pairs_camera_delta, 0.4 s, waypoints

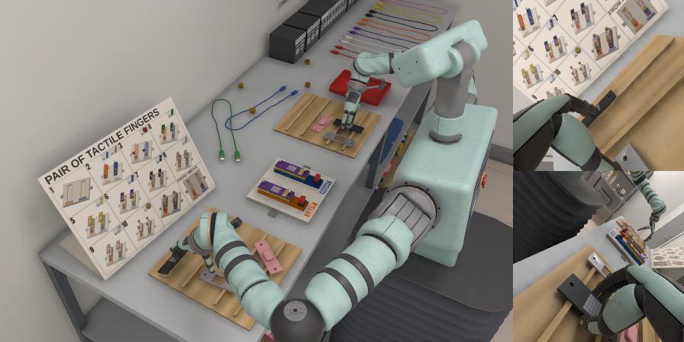R 318 -160 1615, -2 75 66, -49 57 -66, 29, tips 13 19 104, 18 61 105, 4 62 105. L -152 225 1161, 8 77 64, 86 27 -43, 81, tips 12 11 103, 18 -90 104, 4 -89 105. Base. Camera 1847, 1 -74 -68

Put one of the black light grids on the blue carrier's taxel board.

R: position x=+0 y=-4 z=-4 grip=-15 thumb thumb_x=+1 thumb_y=+13 thumb_z=-3 index index_x=+0 index_y=-9 index_z=-2 middle middle_x=+0 middle_y=-5 middle_z=-1 | L: position x=+0 y=+0 z=+0 rotation rx=+0.0 ry=+0.1 rz=-0.1 thumb thumb_x=+0 thumb_y=+0 thumb_z=+0 index index_x=+0 index_y=+0 index_z=+0 middle middle_x=+1 middle_y=+0 middle_z=+1 | base forward=+0 left=+0 turn_left=+0.0
